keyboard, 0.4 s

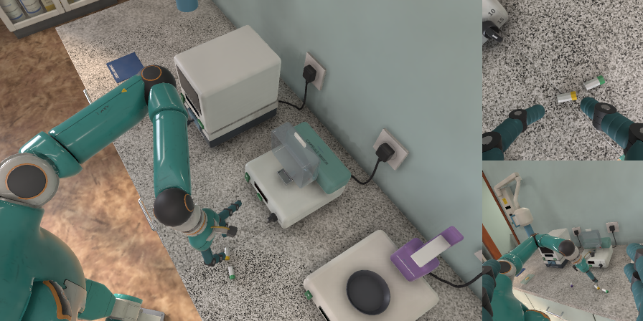R -282 455 -92, 44 7 89, 85 28 -44, 126, tips 0 -75 146, 12 74 147, -12 74 147. L -56 829 249, 35 94 -2, -27 8 -96, 75, tips 0 27 145, 12 -102 129, -12 -26 147. Camera 911, -2 87 50, 100 2 0

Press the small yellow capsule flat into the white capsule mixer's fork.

L> f14 l5 x1
